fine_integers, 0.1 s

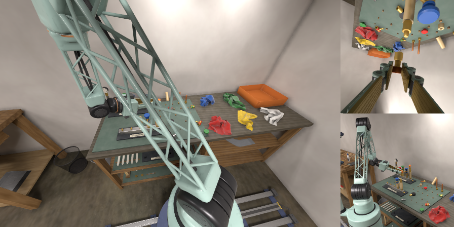R 553 -230 313, -10 -93 -35, 99 -11 0, 26. Base. Head -45 41. Camera 39 150 766, 53 -53 -66, -71 -70 0
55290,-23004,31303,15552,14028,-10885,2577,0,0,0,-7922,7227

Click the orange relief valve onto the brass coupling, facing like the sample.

56441,-21358,30103,15312,13787,-11057,99,-7,-6,1,-7912,7226
